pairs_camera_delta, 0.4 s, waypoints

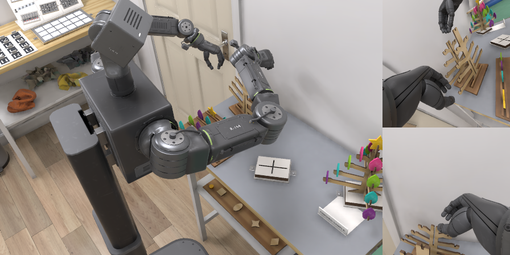R 256 -241 1479, 2 22 98, 91 -41 8, 16, tips 13 25 105, 18 53 105, 3 54 105, -10 54 102, -23 55 92. L 99 -252 1642, 21 82 53, -97 10 23, 16, tips 12 -25 104, 18 -54 105, 3 -53 105, -10 -54 102, -23 -56 92. Base. Camera 1139, -13 -72 -69

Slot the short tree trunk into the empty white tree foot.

R: position x=+2 y=+20 z=+50 rotation rx=+0.2 ry=+0.3 rz=-0.3 grip=+1 thumb thumb_x=+0 thumb_y=+0 thumb_z=+0 index index_x=+0 index_y=-1 index_z=+0 middle middle_x=+0 middle_y=+0 middle_z=+0 little little_x=+0 little_y=+0 little_z=+0 | L: position x=+0 y=+0 z=+0 grip=-1 thumb thumb_x=+0 thumb_y=+0 thumb_z=+0 index index_x=+0 index_y=+0 index_z=+0 middle middle_x=+0 middle_y=+0 middle_z=+0 ring ring_x=+0 ring_y=+0 ring_z=+0 little little_x=+0 little_y=+0 little_z=+0 | base forward=+0 left=+0 turn_left=+0.0
